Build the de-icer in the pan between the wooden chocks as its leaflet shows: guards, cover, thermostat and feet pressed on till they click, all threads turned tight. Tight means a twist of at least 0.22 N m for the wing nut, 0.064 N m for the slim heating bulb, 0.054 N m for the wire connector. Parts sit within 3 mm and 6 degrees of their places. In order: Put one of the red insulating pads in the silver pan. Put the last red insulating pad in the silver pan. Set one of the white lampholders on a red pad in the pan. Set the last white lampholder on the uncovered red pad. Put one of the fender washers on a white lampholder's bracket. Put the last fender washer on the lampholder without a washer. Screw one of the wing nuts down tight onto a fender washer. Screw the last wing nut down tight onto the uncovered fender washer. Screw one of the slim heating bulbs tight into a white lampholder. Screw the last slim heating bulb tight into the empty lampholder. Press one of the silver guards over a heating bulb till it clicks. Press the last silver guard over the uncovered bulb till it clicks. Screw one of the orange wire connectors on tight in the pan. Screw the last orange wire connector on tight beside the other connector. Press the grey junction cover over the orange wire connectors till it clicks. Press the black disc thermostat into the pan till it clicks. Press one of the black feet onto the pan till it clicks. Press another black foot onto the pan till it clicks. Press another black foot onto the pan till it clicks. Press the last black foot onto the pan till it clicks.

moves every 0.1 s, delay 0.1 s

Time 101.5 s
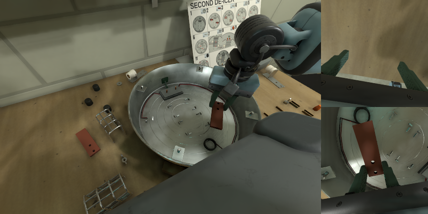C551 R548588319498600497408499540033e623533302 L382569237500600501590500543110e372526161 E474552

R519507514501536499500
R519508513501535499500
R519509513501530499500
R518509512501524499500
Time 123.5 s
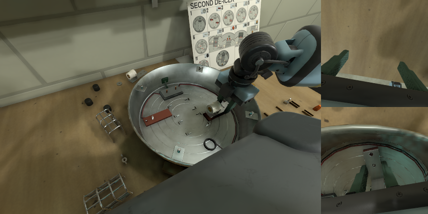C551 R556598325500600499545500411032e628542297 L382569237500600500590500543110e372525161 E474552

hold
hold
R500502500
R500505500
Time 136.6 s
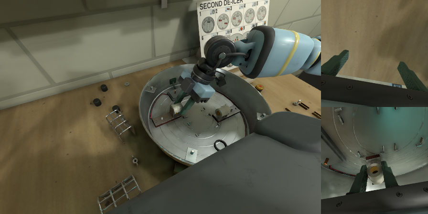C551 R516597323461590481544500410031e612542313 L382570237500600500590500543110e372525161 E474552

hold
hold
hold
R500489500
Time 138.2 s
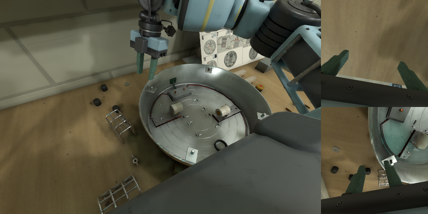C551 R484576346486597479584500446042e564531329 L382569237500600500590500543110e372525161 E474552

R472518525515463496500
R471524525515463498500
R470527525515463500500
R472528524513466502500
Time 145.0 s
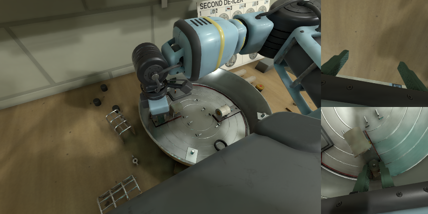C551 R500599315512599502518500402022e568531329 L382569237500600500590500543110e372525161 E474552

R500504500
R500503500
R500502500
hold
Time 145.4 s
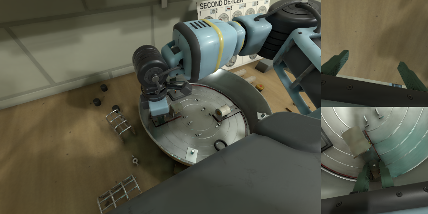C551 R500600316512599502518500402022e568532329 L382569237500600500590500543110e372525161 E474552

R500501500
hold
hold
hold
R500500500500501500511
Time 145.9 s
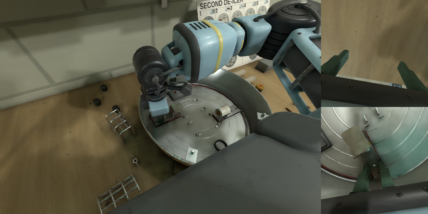C551 R500600316512599502518500402022e568532329 L382569237500600500590500543110e372525161 E474552

hold
hold
hold
R503489500500500500507
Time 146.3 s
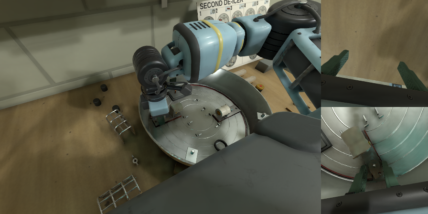C551 R500600316512599502518500402033e568532329 L382569237500600500590500543110e372525161 E474552

R508470501e511482497 Le500500501
R516458503e521476494
R526459505500500501500
R539469508
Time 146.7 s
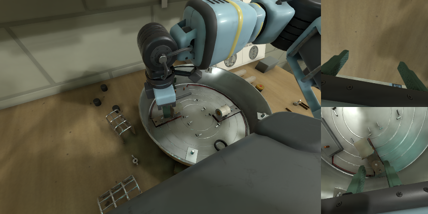C551 R505587317512599502518500402040e573526328 L382569237500600501590500543110e372525161 E474552

R551483511499500501500
R558492513499500502500
R561495513e564511472
R561495512500500501500e560511466
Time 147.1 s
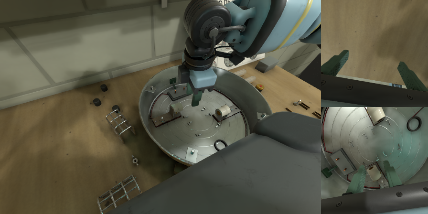C551 R528580321508600501518500402040e597526320 L382569237500600501590500543110e372526161 E474552

R559495512500500502500
R560495513
R560495513500500501500
R560495513499500501500
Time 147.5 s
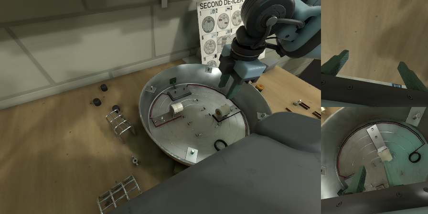C551 R555577326505600501518500402040e622533304 L382569237500600501590500543110e372526161 E474552

R560495513499500501500
R559498512500500501500
R557504512500500501500
R553516512500500501500e514516468
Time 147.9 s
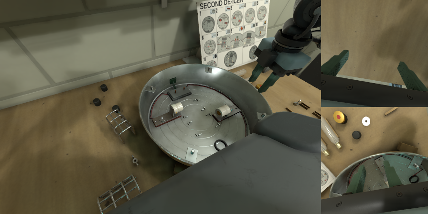C551 R581576332502600500518500402040e635541285 L382569237500600501590500543110e372525161 E474552

R547531510500500501500e511516471
R538538509500500501500e508512476
R528536507e504508484
R517526504e503503490
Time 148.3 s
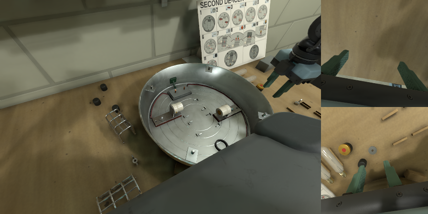C551 R601591336500600500518500402040e641548271 L382569237500600501590500543110e372525161 E474552

R506512502e501500496
R501503500
hold
hold
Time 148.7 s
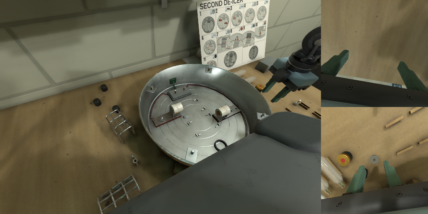C551 R603595336500600500518500402040e641548270 L382569237500600500590500543110e372525161 E474552

R500510501
R501520501
R501521501
R500517500
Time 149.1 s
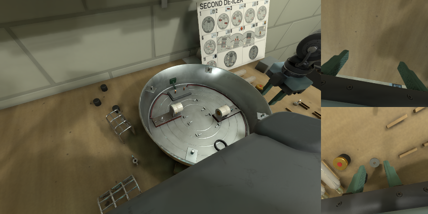C551 R603600336500600500518500402040e641548269 L382569237500600500590500543110e372525161 E474552

R500511500
R500507500
R500504500
R500502500
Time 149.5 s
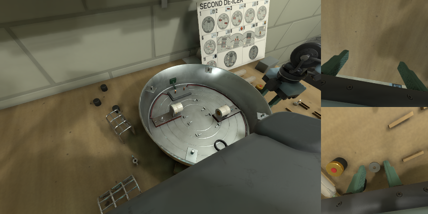C551 R603605336500600500518500402040e642548269 L382569237500600500590500543110e372525161 E474552

hold
R500501500500500500460
hold
hold
hold
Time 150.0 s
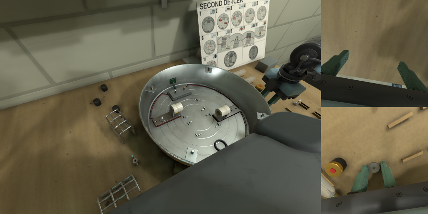C551 R603605336500600500518500402023e642548269 L382569237500600501590500543110e372525161 E474552

R500501501
hold
hold
R493482498
R484461495e498500506
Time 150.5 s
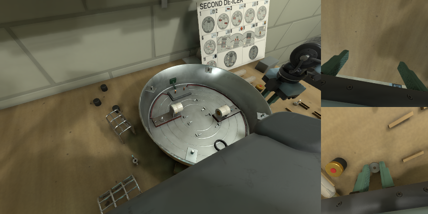C551 R603604336500600500518500402022e642548269 L382569237500600500590500543110e372525161 E474552

R476450492e497499511
R471448490e495495517
R467450488e493490523
R464457487
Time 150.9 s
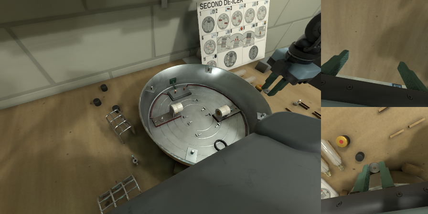C551 R592582333500600501518501402022e640547274 L382569237500600500590500543110e372525161 E474552

R462478486
R463502487
R469528490
R475546493
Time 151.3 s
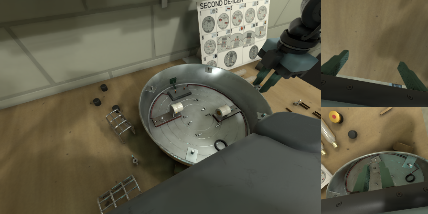C551 R576576327501600500518500402022e637542283 L382569237500600500590500543110e372525161 E474552

R482548494500500501500
R487539495
R493522497
hold
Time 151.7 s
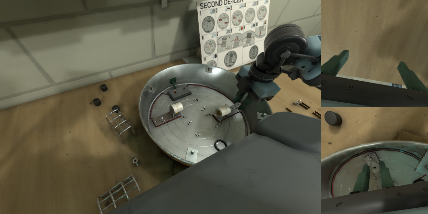C551 R569595324501600500518500402022e635542285 L382569237500600500590500543110e372525161 E474552

hold
R500500500
R499500500
R495501500
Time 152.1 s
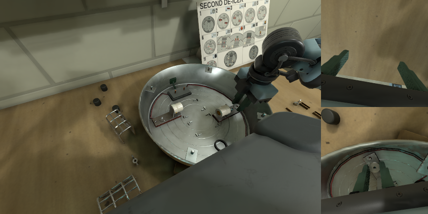C551 R568595324500600500518500402022e635542286 L382569237500600500590500543110e372525161 E474552

R492502500499500500500
R494503500
R497503500
R500502500
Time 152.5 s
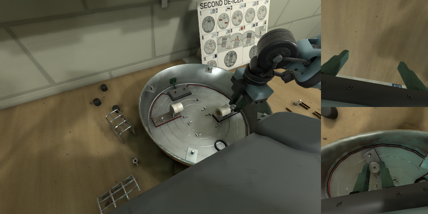C551 R566596324500600499518499402022e634542288 L382569237500600500590500543110e372525161 E474552

R500502500
R500503500
R500503500
R500503500
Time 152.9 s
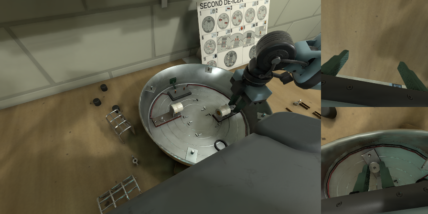C551 R566597324500600499518499402022e634542288 L382569237500600500590500543110e372525161 E474552

R500503500
R500503500
R500502500
hold
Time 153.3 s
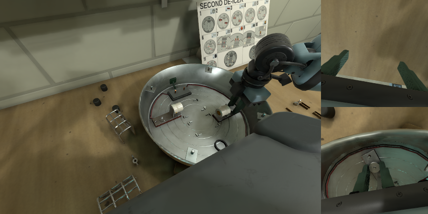C551 R566599324500600499518499402022e634542288 L382569237500600500590500543110e372525161 E474552

hold
R500502500
R500503501
R500504501
R500503500
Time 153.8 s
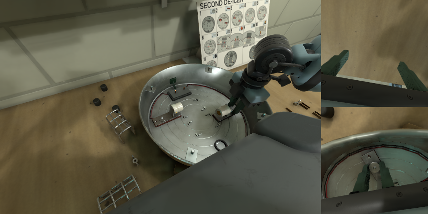C551 R566599324500600499518499402022e634542288 L382569237500600500590500543110e372525161 E474552

R500502500
hold
R500501500
hold
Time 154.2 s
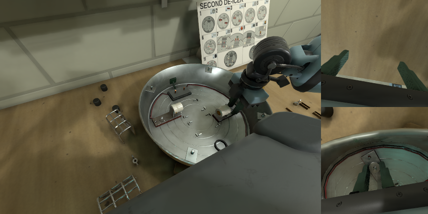C551 R566600324500600499518499402022e634542288 L382569237500600500590500543110e372525161 E474552

hold
hold
R500500500500500500511
hold
hold
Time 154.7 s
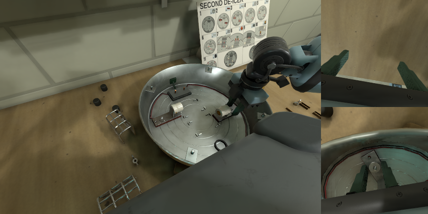C551 R566601324500600499518499402033e634542288 L382569237500600500590500543110e372525161 E474552

hold
R503490500
R508473501
R514459502500499500497
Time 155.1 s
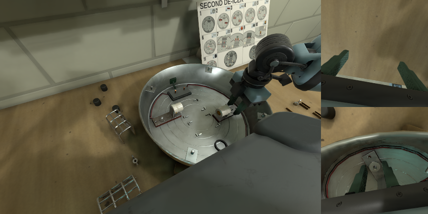C551 R567597324500600499518499402033e634542288 L382569237500600500590500543110e372525161 E474552

R519452502500497500500
R524454503500496500500
R528462504500496500500e505505490 Le500499500
R536479505500495499500
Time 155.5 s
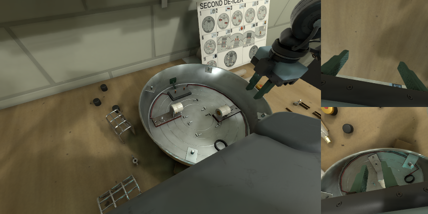C551 R577576326499600500523500403030e637543282 L382569237500600501590500543110e372525161 E474552

R545499506500493499500
R551514507500492499500
R553519508500492499500e511506468
R553519508500492499500e509501469
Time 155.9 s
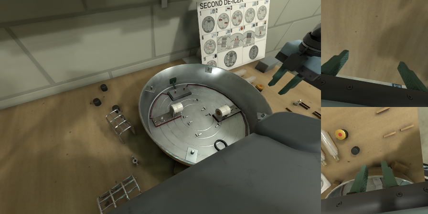C551 R596578329500600500532500405030e641547273 L382569237500600501590500543110e372525161 E474552

R553518507500492499500e507495473 Le500499500
R553518508500492500500
R554519508501492500500
R548519507501493499500
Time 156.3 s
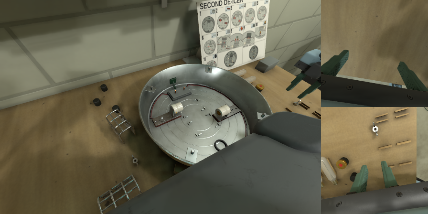C551 R623587332499600500545500411030e644546259 L382569237500600501590500543110e372525161 E474552

R538519506500495499500
R524515504500497499500
R510507502
hold
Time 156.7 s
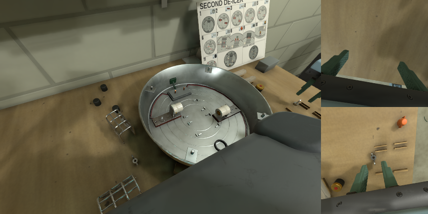C551 R634593333500600499550499413030e644545257 L382569237500600501590500543110e372525161 E474552

hold
hold
hold
R500511501e500504500
R501521502501499500500e500504500
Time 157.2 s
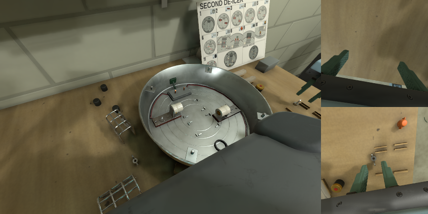C551 R634593334500600500550500413030e644545257 L382569237500600500590500543110e372525161 E474552

R501521502e501502499
R500517500e501501499
R500512500
R500507500
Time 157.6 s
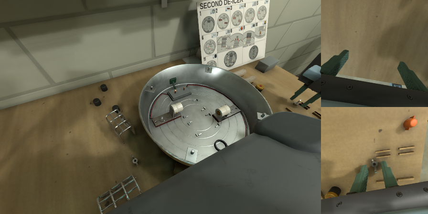C551 R634602334500600501550500414030e644546257 L382569237500600501590500543110e372525161 E474552

R500504500
R500502500500500501470
hold
R500500500500500500500
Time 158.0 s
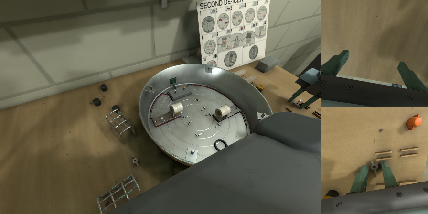C551 R634604334500600501550501414025e644546257 L382569237500600500590500543110e372525161 E474552

hold
hold
hold
R485486498500491500500
R469472495500481500500
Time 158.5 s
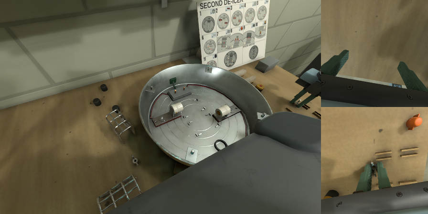C551 R634603334500600500552500414014e644546257 L382569237500600500590500543110e372525161 E474552

R459469493500473499500e500500505
R454471492499466499500e499502510
R453473492499463500500
R453473492499463500500
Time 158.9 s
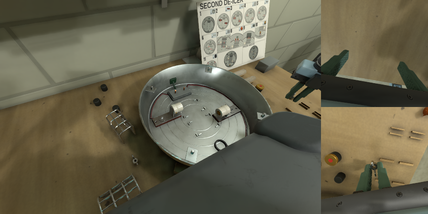C551 R618592332501600501580500440014e644546259 L382569237500600500590500543110e372525161 E474552

R452473492499462500500
R452473492499462500500
R453476492500463500500
R453481492500463500500
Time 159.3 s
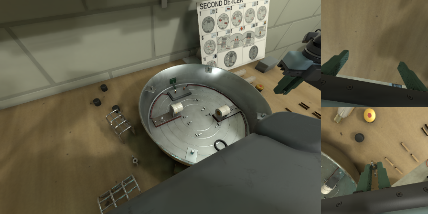C551 R597579328500600500600500494014e642544269 L382569237500600500590500543110e372525161 E474552

R455491493499465500500
R459504494499468500500
R465526495500473500500
R472543496500479500500
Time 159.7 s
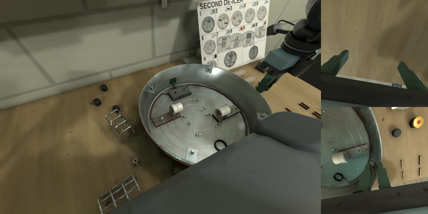C551 R575577325501600500586499551014e636541283 L382569237500600500590500543110e372525161 E474552

R479544497500487501500
R485536498500494501500
R493521499
R498507499501499500500
